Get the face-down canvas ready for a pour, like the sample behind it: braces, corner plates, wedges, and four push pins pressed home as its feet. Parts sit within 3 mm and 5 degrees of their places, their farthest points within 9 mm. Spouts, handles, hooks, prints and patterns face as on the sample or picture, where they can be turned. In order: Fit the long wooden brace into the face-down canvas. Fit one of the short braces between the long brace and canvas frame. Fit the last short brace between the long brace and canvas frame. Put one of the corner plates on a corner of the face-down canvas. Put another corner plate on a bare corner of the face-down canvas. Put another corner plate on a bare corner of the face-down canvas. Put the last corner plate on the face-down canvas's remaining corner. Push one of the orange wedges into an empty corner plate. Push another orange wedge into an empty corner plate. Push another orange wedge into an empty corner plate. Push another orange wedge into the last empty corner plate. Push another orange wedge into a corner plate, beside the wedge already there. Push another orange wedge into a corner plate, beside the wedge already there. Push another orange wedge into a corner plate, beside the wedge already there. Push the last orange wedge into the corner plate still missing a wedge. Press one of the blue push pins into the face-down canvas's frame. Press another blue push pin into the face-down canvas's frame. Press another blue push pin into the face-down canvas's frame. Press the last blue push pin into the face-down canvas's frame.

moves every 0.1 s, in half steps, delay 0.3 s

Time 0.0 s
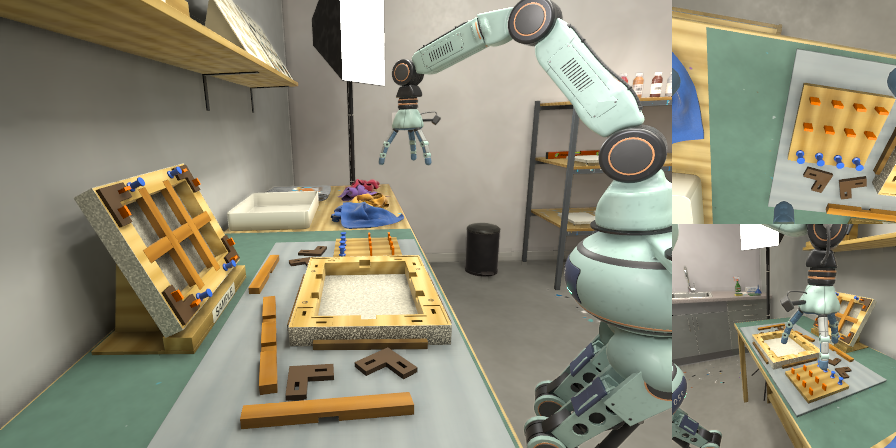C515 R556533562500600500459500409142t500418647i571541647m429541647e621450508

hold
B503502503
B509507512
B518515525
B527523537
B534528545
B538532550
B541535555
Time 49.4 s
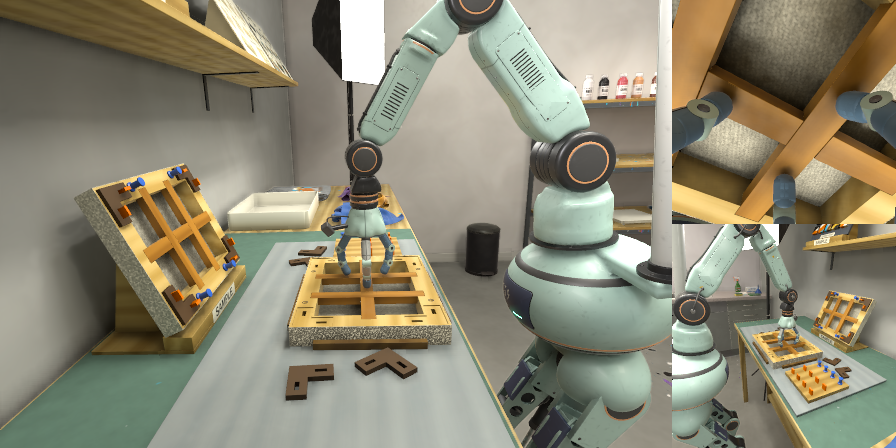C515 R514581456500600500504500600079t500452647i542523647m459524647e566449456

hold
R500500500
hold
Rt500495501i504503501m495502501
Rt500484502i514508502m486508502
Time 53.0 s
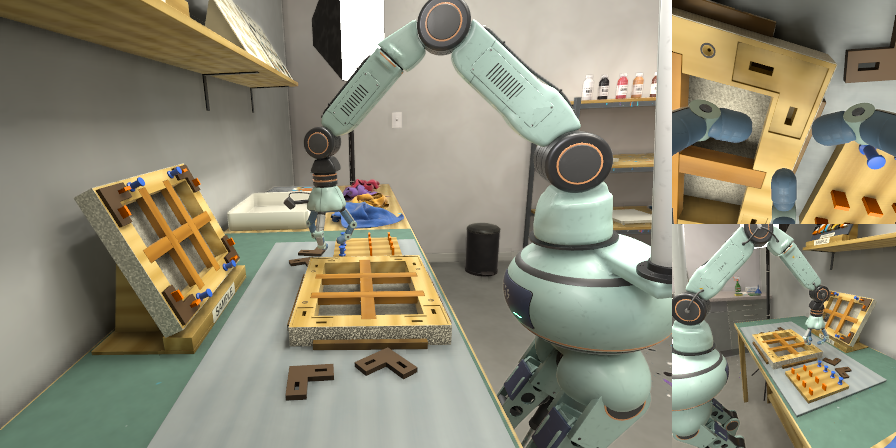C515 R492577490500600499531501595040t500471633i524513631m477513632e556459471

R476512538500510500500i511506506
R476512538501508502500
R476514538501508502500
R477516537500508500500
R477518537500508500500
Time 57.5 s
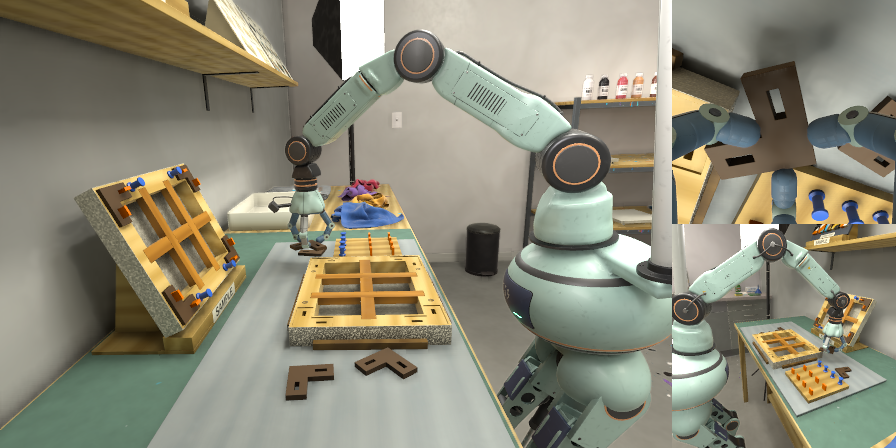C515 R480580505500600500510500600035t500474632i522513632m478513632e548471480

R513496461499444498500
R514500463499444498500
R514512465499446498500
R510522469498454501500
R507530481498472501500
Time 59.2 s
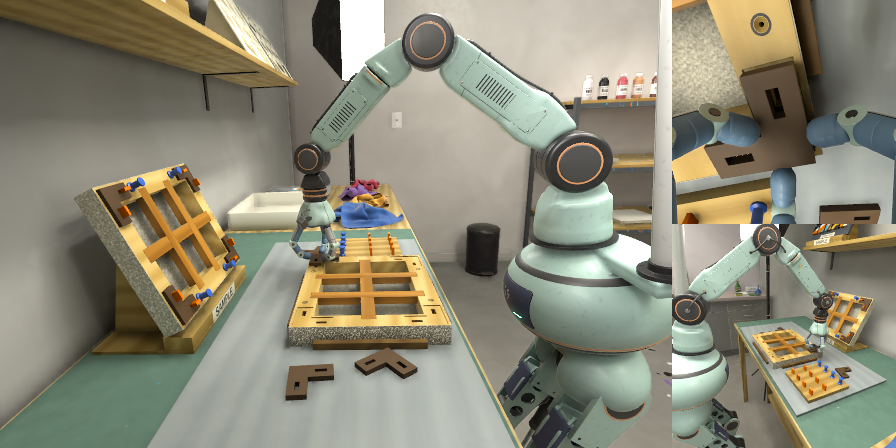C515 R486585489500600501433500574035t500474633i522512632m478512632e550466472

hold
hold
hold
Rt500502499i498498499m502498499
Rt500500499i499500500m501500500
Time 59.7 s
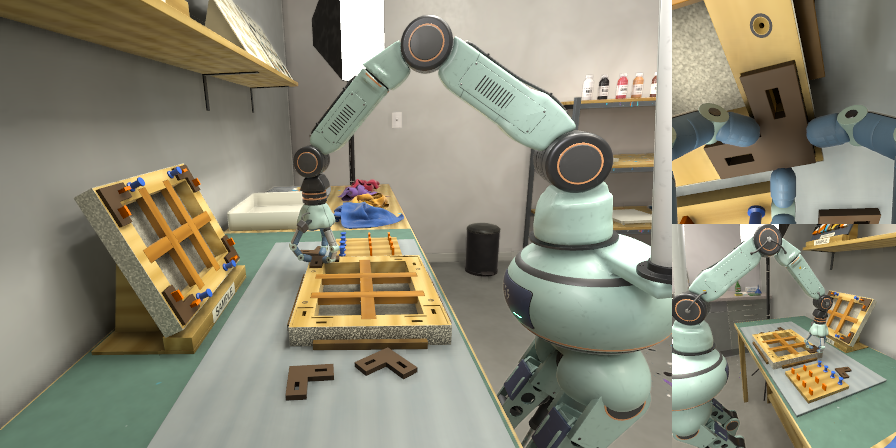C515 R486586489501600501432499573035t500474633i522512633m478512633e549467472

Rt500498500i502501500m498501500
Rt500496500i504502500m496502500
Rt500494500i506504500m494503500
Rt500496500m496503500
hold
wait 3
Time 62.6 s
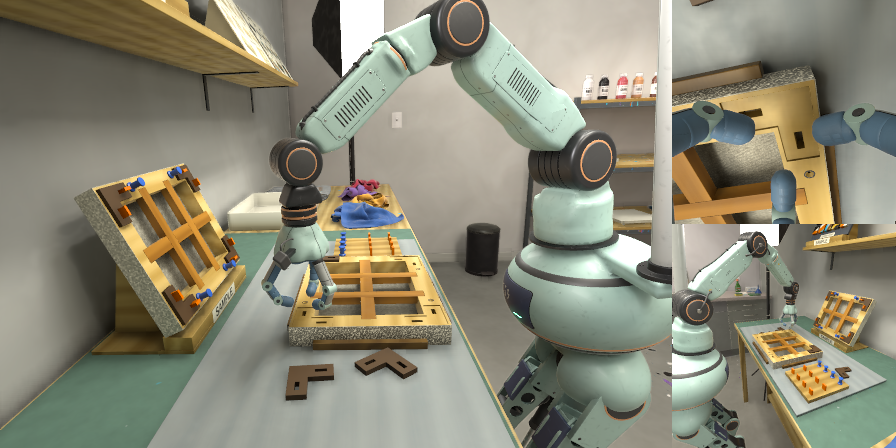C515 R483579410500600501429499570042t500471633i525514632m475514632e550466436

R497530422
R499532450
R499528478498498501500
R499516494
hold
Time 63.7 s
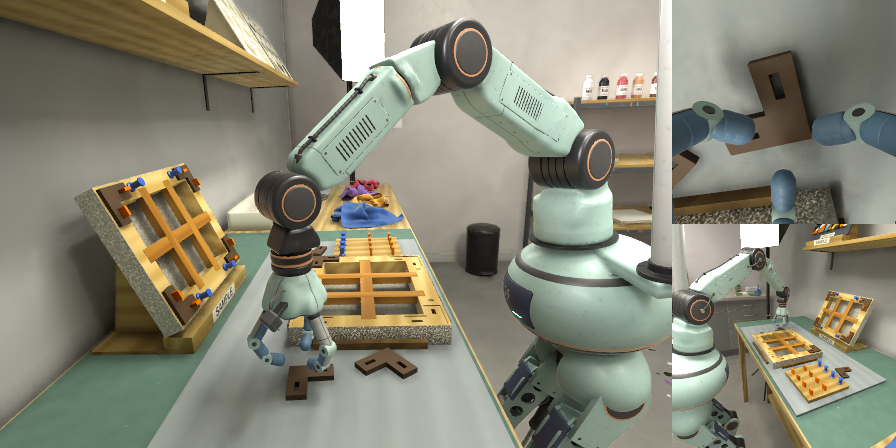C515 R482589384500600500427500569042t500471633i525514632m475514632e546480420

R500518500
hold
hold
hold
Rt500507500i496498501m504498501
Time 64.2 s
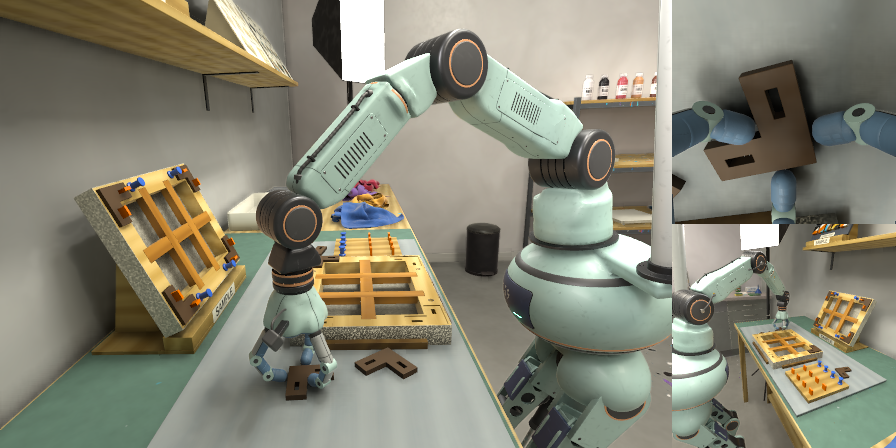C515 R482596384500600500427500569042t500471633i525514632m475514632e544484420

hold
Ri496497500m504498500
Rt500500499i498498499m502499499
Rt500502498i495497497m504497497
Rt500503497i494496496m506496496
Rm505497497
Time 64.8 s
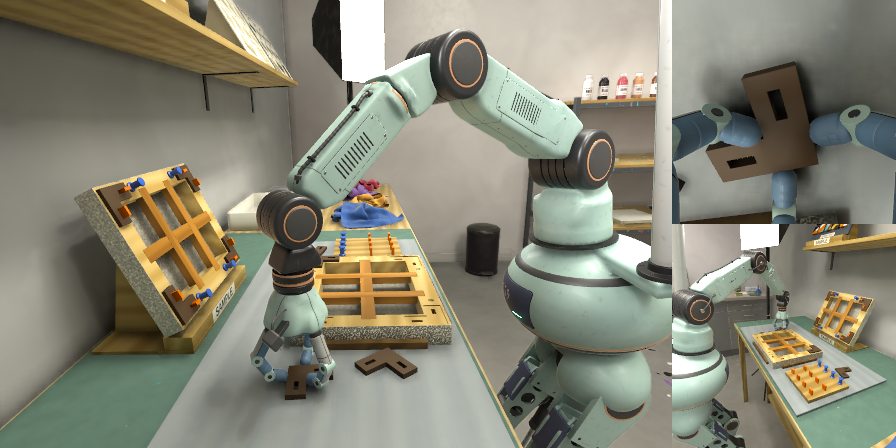C515 R482595384500600500427500569036t500475633i523514634m477514633e544483420

Ri495497497
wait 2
R501482502
R500466504500494500500
R499456518500472500500
R499456531501452497500
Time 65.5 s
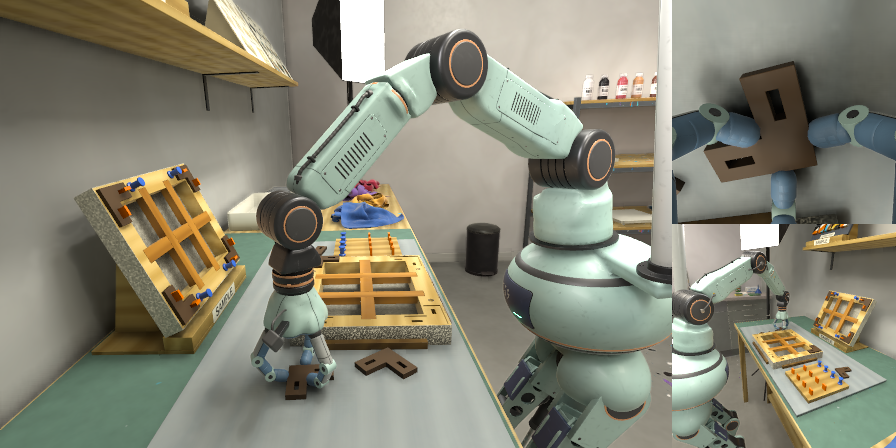C515 R482595384500600500427500569036t500474632i522513632m478513632e544484420

R501462539499440498500
R500474542500436500500
R499480540500436500500
R499484540500436500500
R500490542500436500500
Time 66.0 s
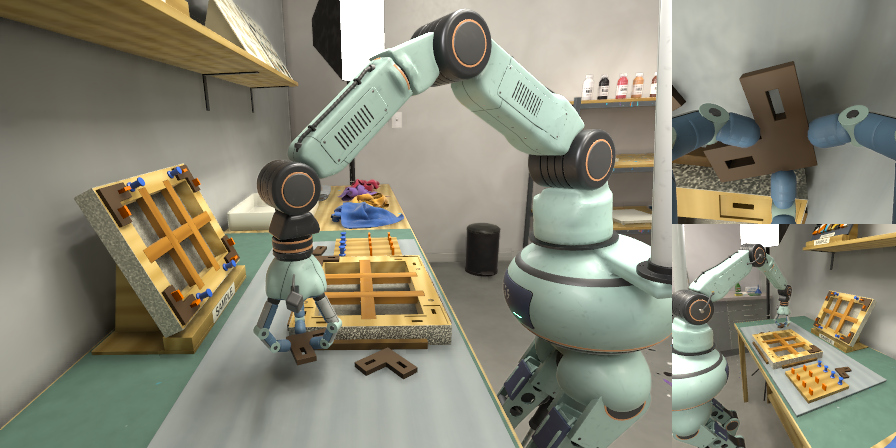C515 R483585391500600500407500537036t500474632i522513632m478513632e547476424

R501492539500438500500
R501494539502438499500
R499494540502436499500
R499500540500438500500i496496498m504497498
R500506538500440500500
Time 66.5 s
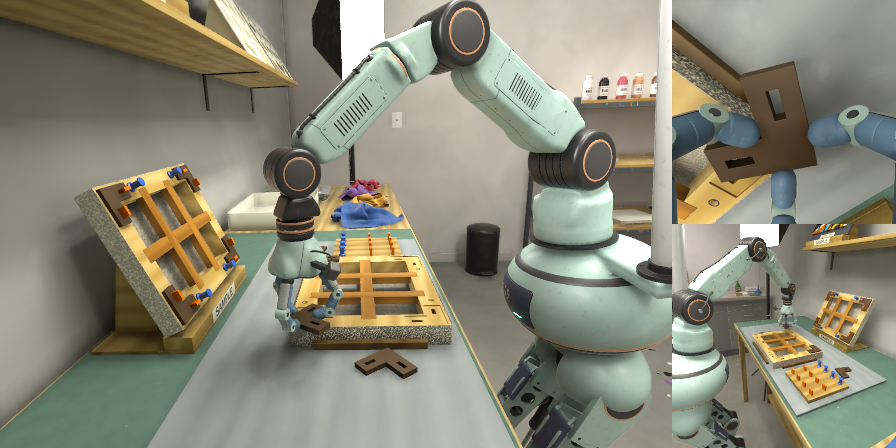C515 R483581402500600500403500478036t500474632i522513632m478513632e549470430

R501516526502458499500
R500522513502480499500
R499516503500494500500
R500506500
hold
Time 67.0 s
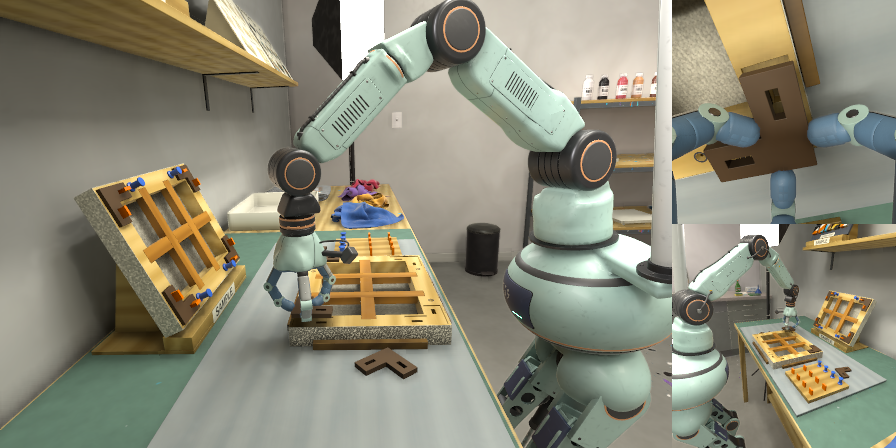C515 R482583412500600500425500434036t500474633i522512632m477512632e548469435

hold
R500502500
R500506500502498499500
R500508500
R500508500
R500506500
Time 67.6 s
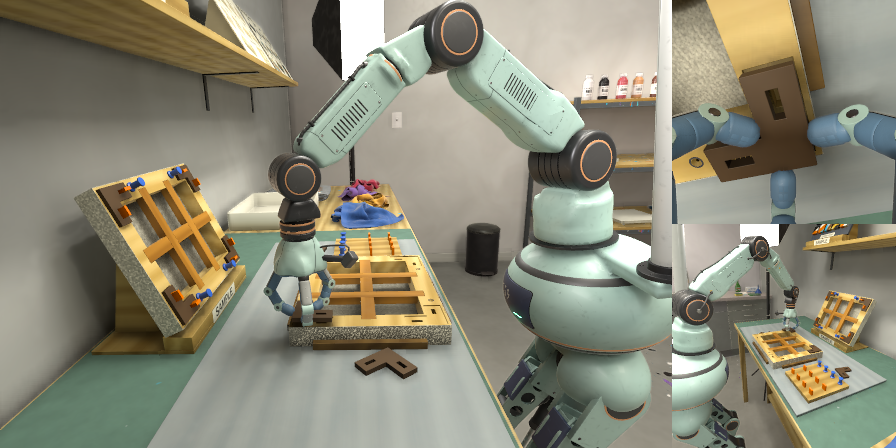C515 R482585412500600501426501433036t500474633i522512632m477512632e547470435

R500506500
hold
hold
Rt500503498i497497498m503498498
Rt500501500i499499500m501499500
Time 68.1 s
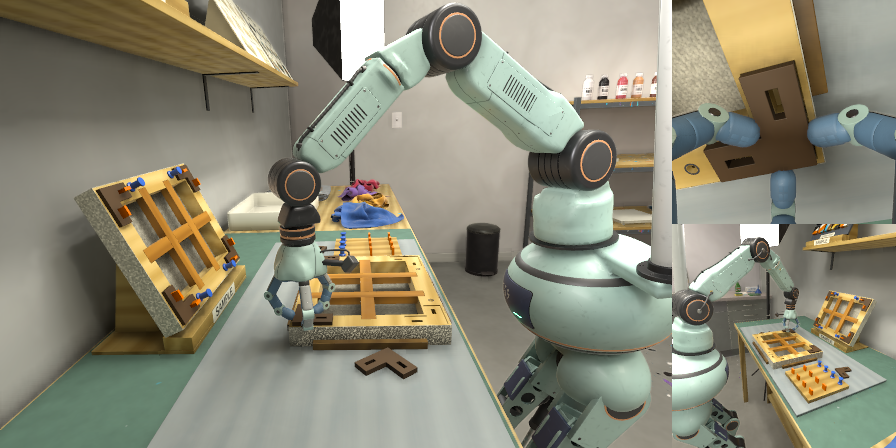C515 R482587412500600501426501433036t500474633i522512632m477512632e547471434

Rt500499500i501501500m499501500
Rt500497500i503502500m497502500
Rt500495500i505503500m496503500
Rt500495500i505503501m496503501
Rt500497500i505503501
Ri504503501
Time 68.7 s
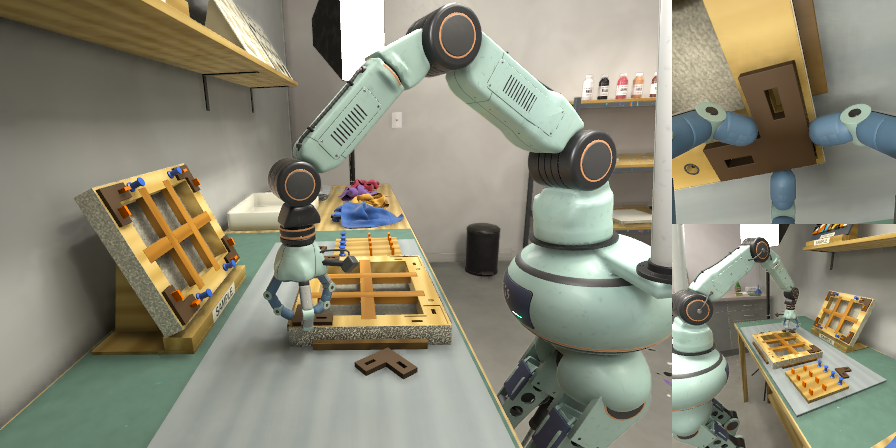C515 R482587412500600501426501433042t500471633i525514632m475514632e547471434

Ri502501500m498501500
Ri499500500
hold
hold
R500486500t500502500i497498499m503498499
R500470504t500507498i490494496m510494496
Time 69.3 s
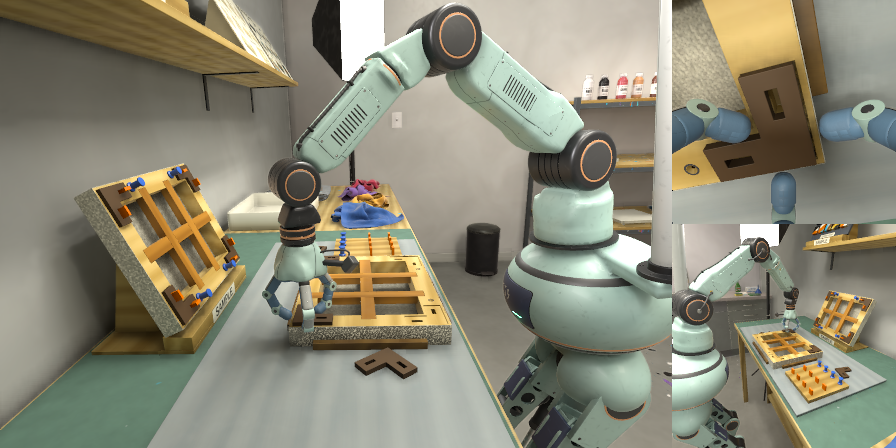C515 R482587412500600501426501433049t500468633i529516633m472516632e547471434

R501464526t500513495i483490491m517490491
R502468552503498501500t500500501i501500501m500501501
R504474580504498500500t500496502m494504504
R504480599507498501500
R506486608507498501500
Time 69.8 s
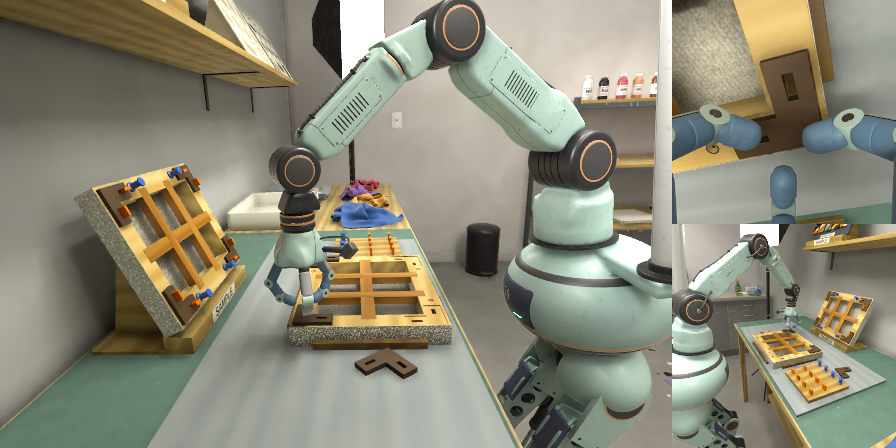C515 R483580418500600502426501432025t500477630i517510628m483509628e550466438

R506488608507498501500
R507492609507500501500
R505494610507500501500
R504496608507498501500
R505498610508498503500
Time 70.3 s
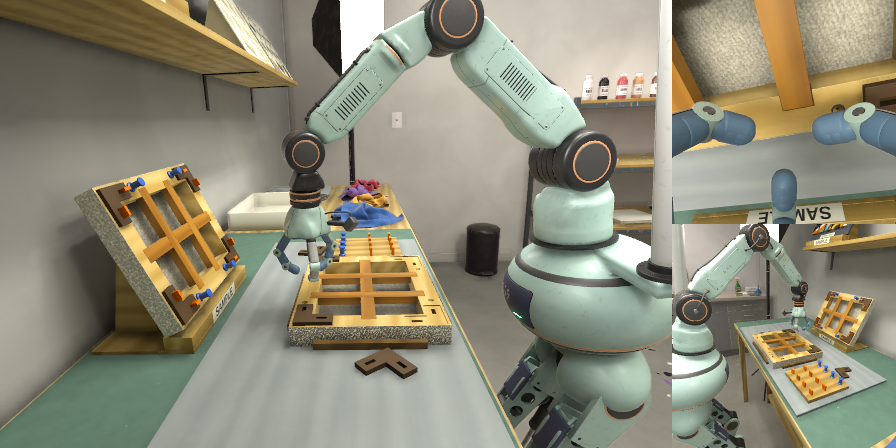C515 R484576444498600507428504431042t500471632i525514632m475514632e552461448

R506500608508498503500
R504500608507498501500
R504502608507498501500
R505504610508500503500
R506504608508500503500
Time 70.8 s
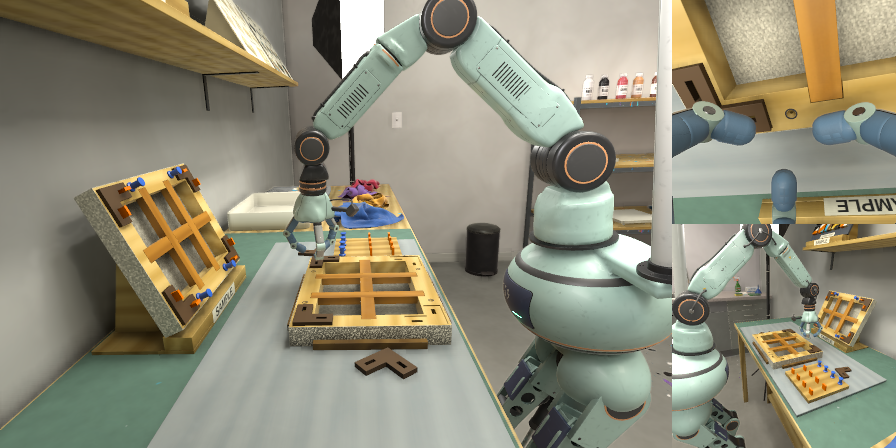C515 R485576474496599513428506430042t500471632i525514632m475514632e555459459

R504506608507498501500
R504510608507498501500
R506512608507498501500
R505514606508498503500
R504520604508500503500
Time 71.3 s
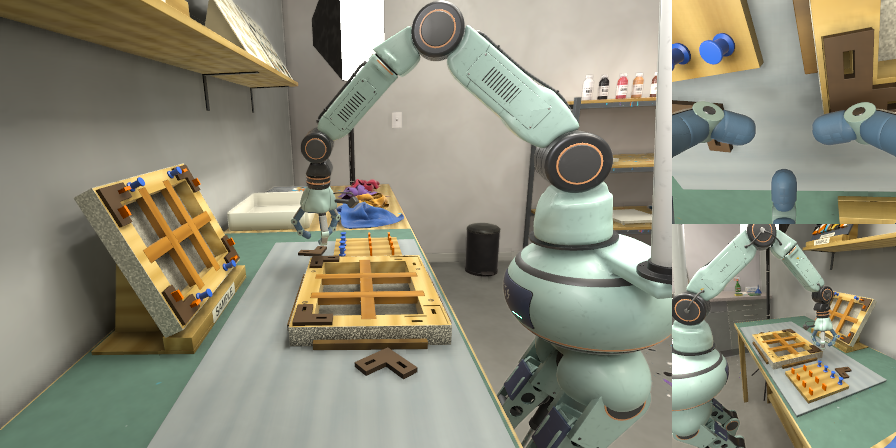C515 R487577504495598518429509430042t500471632i525514632m475514632e554461472

R503528587507500501500
R504534560
R501536530
R501532511503500501500
R500520500
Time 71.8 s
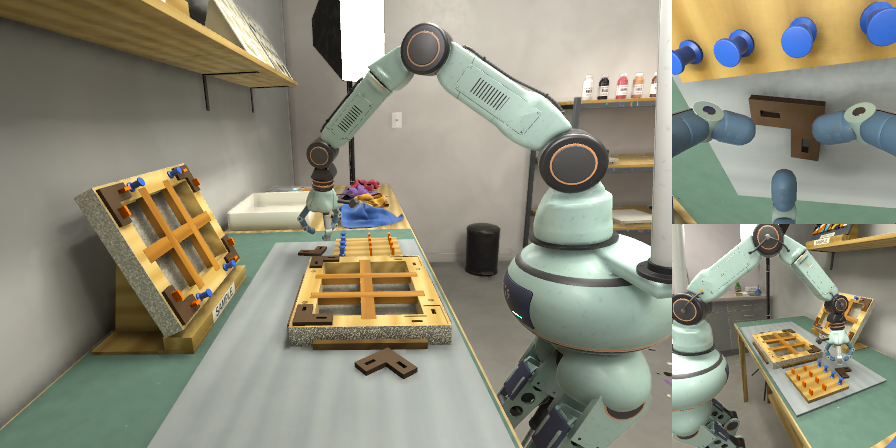C515 R488583531493597524430512430042t500471632i525514632m475514632e552467484

hold
hold
hold
R502512499
R502522499500498500500
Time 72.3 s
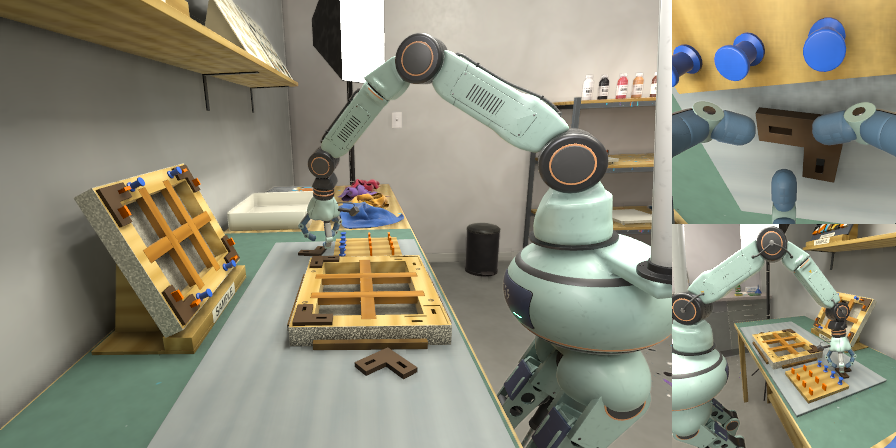C515 R488588533493597525430513430042t500471632i525514632m475514632e550471487

R500526500
R498522501
R497514499
R498506501
R494500505
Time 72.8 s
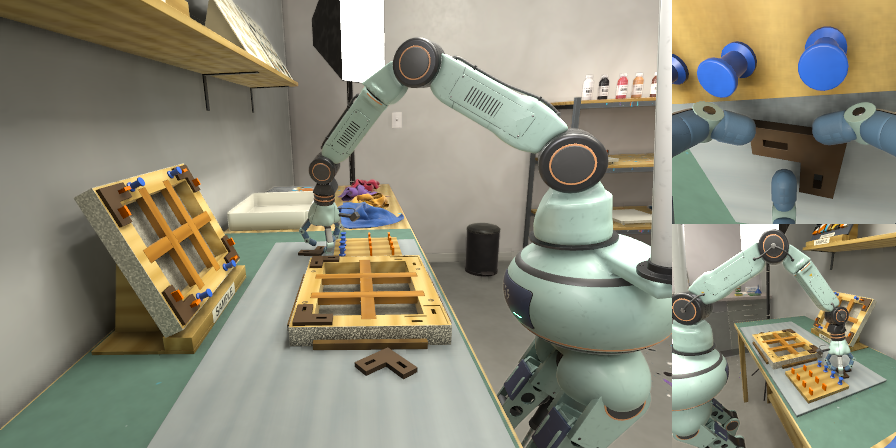C515 R488593533493597525430513429042t500471632i525514632m475514632e549473487

R488500508
R486500509
R486498509
R494492505
R502486499
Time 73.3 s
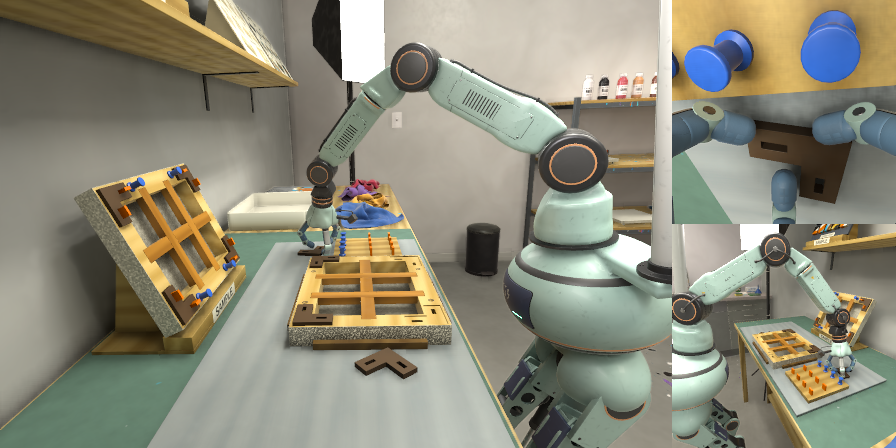C515 R486594534493597525430513429042t500471632i525514632m475514632e548476488

R504482498
R503484496
hold
R500498500
hold
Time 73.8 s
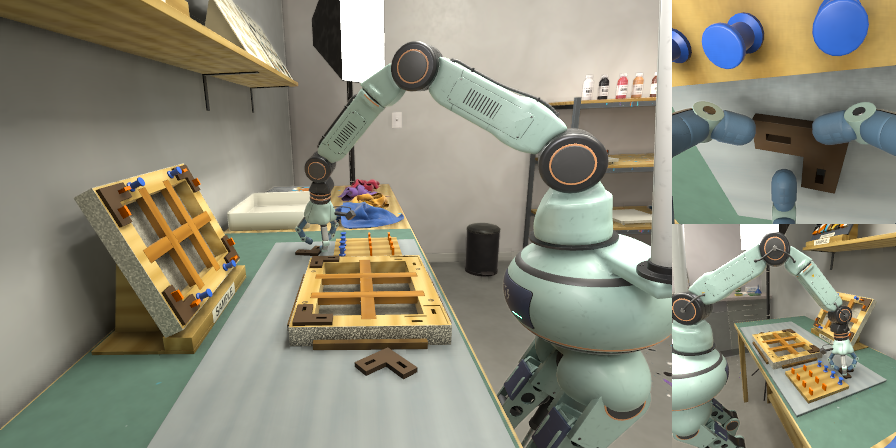C515 R485591535493597525430513429042t500471632i525514632m475514632e548475488

hold
R500486500
R499474498500502500500
R498474496495514503500
R493480494488530503500
R490488493485542505500
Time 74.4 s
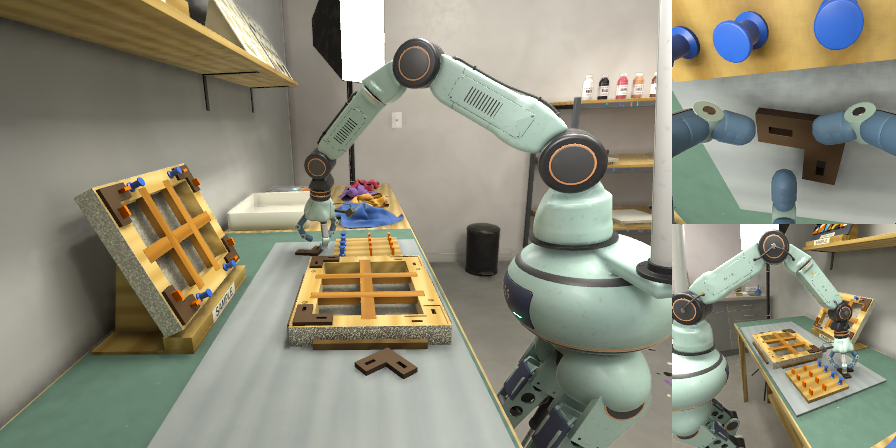C515 R485587535493597525430513430042t500471632i525514632m475514632e549473487

R489496492482548504500
R489500490481552502500
R489504490481554502500
R487506491482554499500
R489510492484550499500
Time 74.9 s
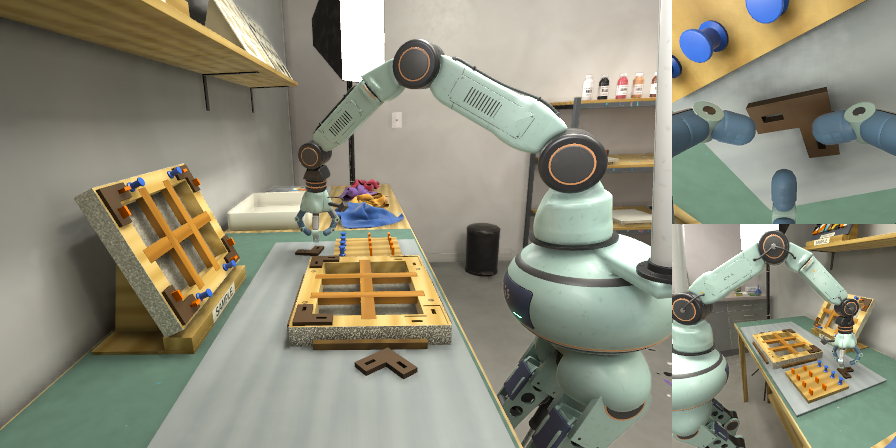C515 R483584533496599514410503456042t500471632i525514632m475514632e549474489

R493518494488536499500
R496520497493520499500
R497514499496508500500
hold
hold
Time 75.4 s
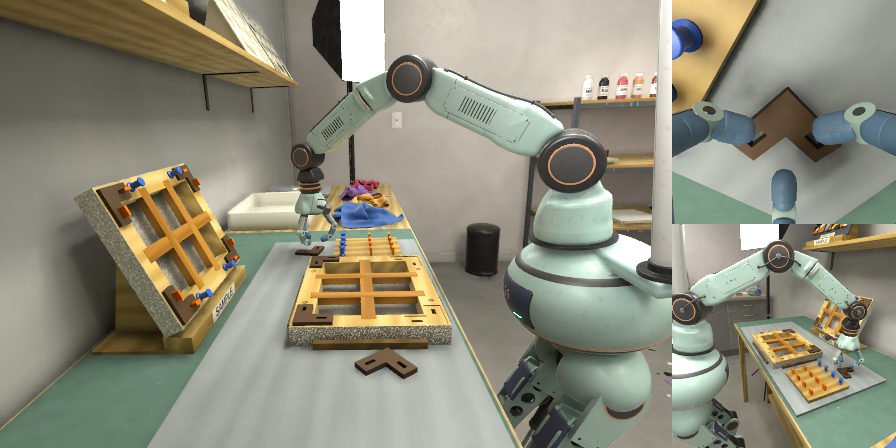C515 R481588530500600501400500497042t500471632i525514632m475514632e546481492

hold
R500512500
R500526500500498500500
R500532500
R500530500
R500518500
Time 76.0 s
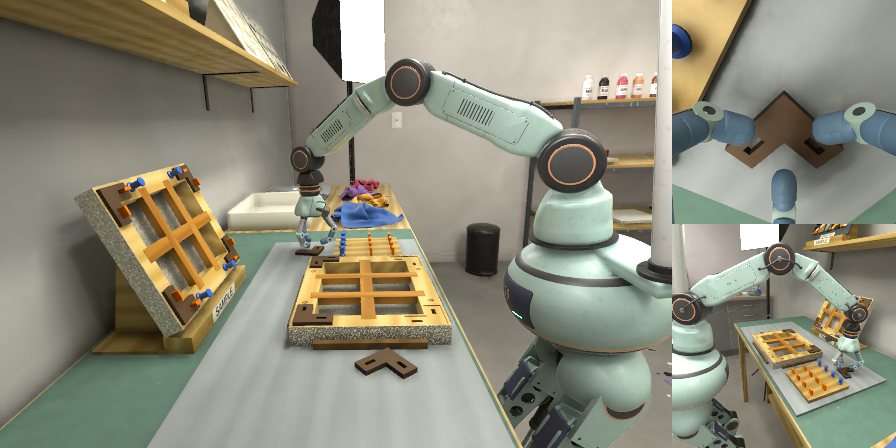C515 R481590530500600500400500499042t500471632i525514632m475514632e545483493

hold
hold
Rt500507500i496498500m504498500
hold
Ri496498500m504498500
Rt500499500i499500500m501499500
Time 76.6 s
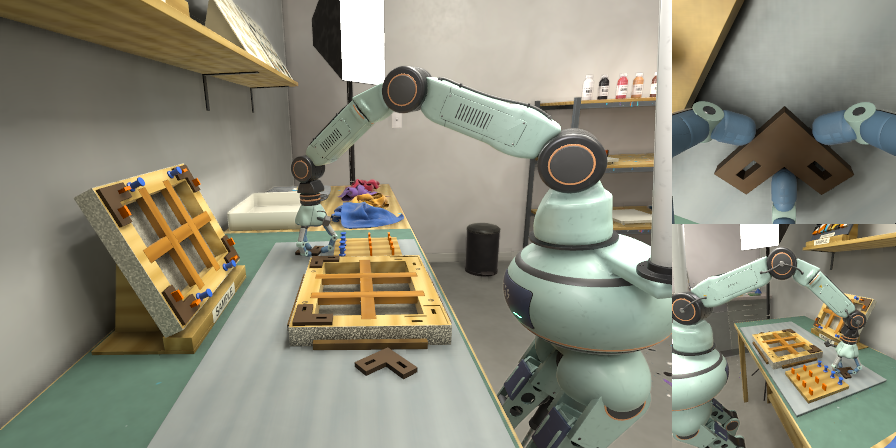C515 R481596530500600500400500498042t500471632i525514632m475514632e544486494

Rt500501498i497498498m504497497
Rt500503497i494497496m506496496
Ri495497497
hold
hold
R500484500
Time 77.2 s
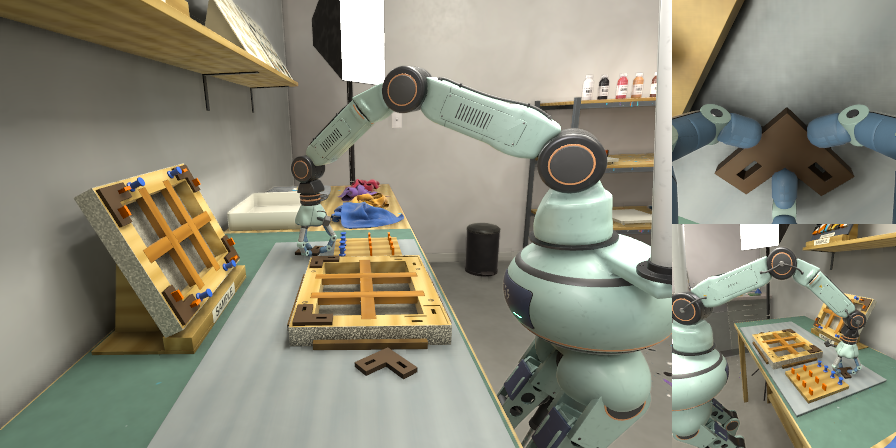C515 R481596530500600500400500498035t500475632i522512632m477513632e544486494

R502466495
R513454472500498500500
R527452445
R537454423500496500500
R543464412500496500500
R547472406500496500500
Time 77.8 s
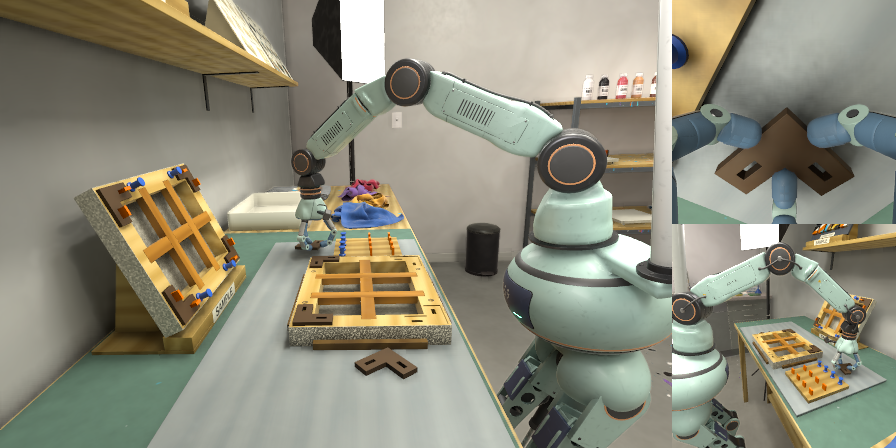C515 R482590528500600500400500498035t500475632i522512632m478513632e546481492

R547478403499496498500
R547482403499496498500
R547484406499496498500
R547486406499494498500
R547488403m505495497
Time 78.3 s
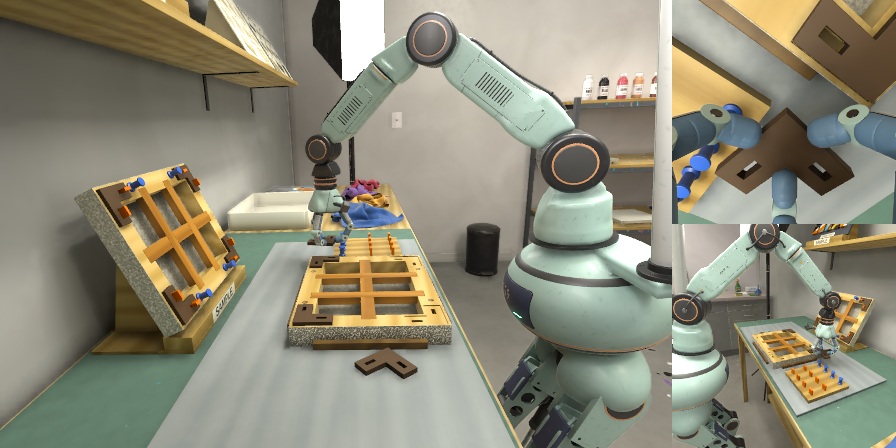C515 R494580504500600500400500494035t500475632i522512632m478513632e555462478

R547492403500496500500
R547492403498494501500
R547494403
R546496404499496498500
R547496406499496498500
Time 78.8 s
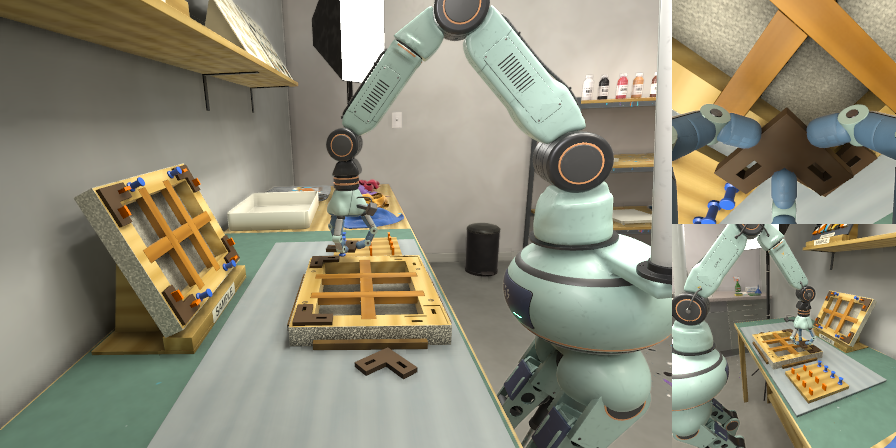C515 R507577477500600501400500490035t500475632i522512632m477513632e565451465

R547498403499496498500
R547500403499496498500
R547502403497494499500
R546504404
R547506403497496499500
